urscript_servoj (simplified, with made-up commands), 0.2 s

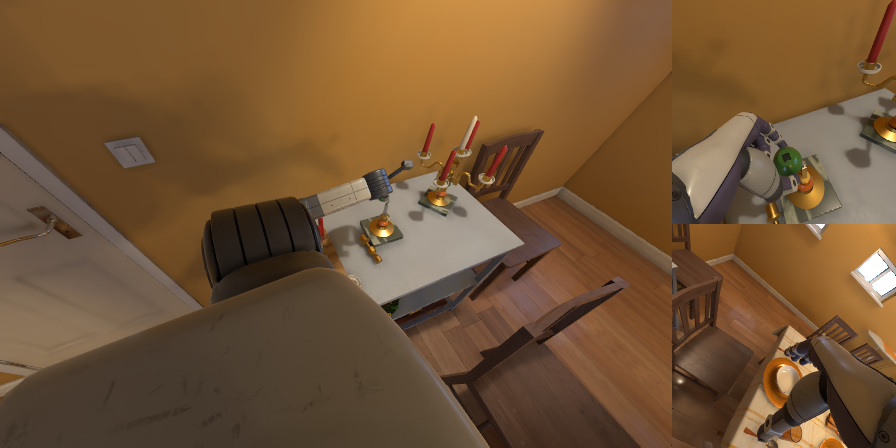R joints 56 79 -29 117 -104 87 -148, 488 -390 1321, 0 0 -100, 100 0 0, 96, tips 15 -12 123, 21 106 124, 4 106 125, -13 107 122, -28 104 102. L joints -7 46 8 99 8 -71 103, 489 583 1006, 47 -2 -88, -3 -100 1, 24, tips 15 -20 124, 15 -73 125, 7 -45 63, -10 -43 56, -22 -42 51. Torso joints 893. Base. Head 66 50. Camera 81 71 1600, 26 59 -77, 92 -40 0
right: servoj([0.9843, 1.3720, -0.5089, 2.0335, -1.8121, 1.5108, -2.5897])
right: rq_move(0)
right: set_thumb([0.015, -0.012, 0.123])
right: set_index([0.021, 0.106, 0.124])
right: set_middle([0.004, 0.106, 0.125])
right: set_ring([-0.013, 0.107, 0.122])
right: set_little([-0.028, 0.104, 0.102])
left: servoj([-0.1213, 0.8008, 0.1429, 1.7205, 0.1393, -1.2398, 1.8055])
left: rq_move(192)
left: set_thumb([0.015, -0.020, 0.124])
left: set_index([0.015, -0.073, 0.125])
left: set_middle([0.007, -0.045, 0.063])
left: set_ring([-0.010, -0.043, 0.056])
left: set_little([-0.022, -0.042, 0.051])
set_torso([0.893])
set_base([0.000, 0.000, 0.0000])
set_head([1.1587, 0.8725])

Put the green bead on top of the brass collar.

right: servoj([0.9815, 1.3780, -0.5072, 2.0363, -1.8079, 1.5062, -2.5889])
left: servoj([-0.0408, 0.7960, 0.0807, 1.6190, 0.1376, -1.1625, 1.7656])
left: rq_move(231)
left: set_thumb([0.016, -0.038, 0.121])
left: set_index([0.017, -0.056, 0.121])
set_base([0.000, 0.000, -0.0005])
set_head([1.1575, 0.8723])
